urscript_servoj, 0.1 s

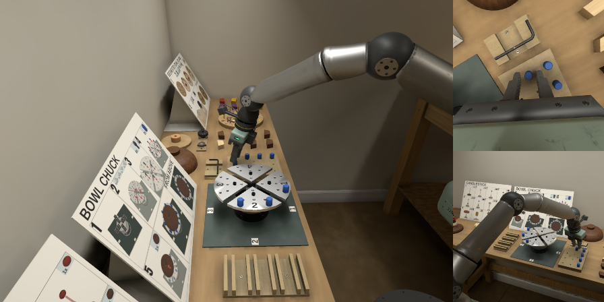R joints 14 57 -19 66 23 45 -14, 695 -299 52, 24 -10 -97, -39 -92 0, 28. Torso joints 498. Base. Camera 715 541 556, 1 -87 -50, -100 0 -2
servoj([0.2519, 1.0030, -0.3402, 1.1484, 0.4046, 0.7879, -0.2527])
rq_move(191)
set_torso([0.498])
set_base([0.000, 0.000, 0.0000])

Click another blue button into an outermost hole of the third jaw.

servoj([0.2528, 1.0080, -0.3384, 1.1483, 0.4054, 0.7829, -0.2535])
set_base([0.000, 0.000, 0.0001])
